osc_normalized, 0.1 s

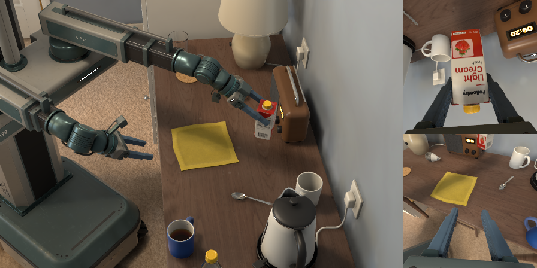R 537 21 969, 24 72 -65, 91 -41 -11, 44. L 744 358 987, 75 33 -57, -38 93 3, 54. Camera 1425 -798 2302, -44 53 -73, 77 63 0

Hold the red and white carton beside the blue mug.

[0.036, -0.010, -0.004, 0.005, 0.025, -0.036, -0.10, 0.053, -0.085, -0.011, 0.032, 0.030, -0.089, -0.29]
